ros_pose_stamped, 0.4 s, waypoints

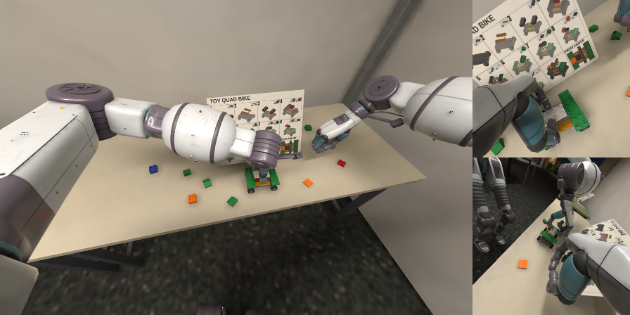R 682 -290 127, 1 0 -100, -27 96 0, 0, tips 23 49 132, 30 67 135, 9 55 82. L 581 -48 63, -15 -10 -98, -96 -23 17, 13, tips 25 -34 134, 26 -79 135, 9 -56 79. Base. Head 6 51. Camera 218 8 605, 63 7 -77, 11 -99 0
right_pose: {position: {x: 0.6820, y: -0.2899, z: 0.1274}, orientation: {x: -0.136, y: 0.991, z: -0.001, w: 0.003}}
right_gripper: {position: 0.0000}
right_thumb: {thumb_x: 0.0229, thumb_y: 0.0488, thumb_z: 0.1316}
right_index: {index_x: 0.0297, index_y: 0.0665, index_z: 0.1346}
right_middle: {middle_x: 0.0087, middle_y: 0.0552, middle_z: 0.0820}
left_pose: {position: {x: 0.5811, y: -0.0481, z: 0.0628}, orientation: {x: 0.783, y: -0.615, z: -0.031, w: 0.086}}
left_gripper: {position: 0.0135}
left_thumb: {thumb_x: 0.0249, thumb_y: -0.0338, thumb_z: 0.1343}
left_index: {index_x: 0.0260, index_y: -0.0793, index_z: 0.1354}
left_middle: {middle_x: 0.0089, middle_y: -0.0560, middle_z: 0.0791}
base: {forward: 0.0000, left: 0.0000, turn_left: 0.000}
head: {pan: 0.109, tilt: 0.885}

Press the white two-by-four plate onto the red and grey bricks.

right_pose: {position: {x: 0.6818, y: -0.2900, z: 0.1276}, orientation: {x: -0.136, y: 0.991, z: -0.001, w: 0.003}}
right_thumb: {thumb_x: 0.0239, thumb_y: 0.0534, thumb_z: 0.1296}
right_index: {index_x: 0.0303, index_y: 0.0627, index_z: 0.1321}
right_middle: {middle_x: 0.0087, middle_y: 0.0549, middle_z: 0.0790}
left_pose: {position: {x: 0.5810, y: -0.0516, z: 0.0585}, orientation: {x: 0.783, y: -0.615, z: -0.031, w: 0.086}}
left_gripper: {position: 0.0000}
left_thumb: {thumb_x: 0.0263, thumb_y: -0.0491, thumb_z: 0.1278}
left_index: {index_x: 0.0285, index_y: -0.0656, index_z: 0.1289}
left_middle: {middle_x: 0.0089, middle_y: -0.0560, middle_z: 0.0790}
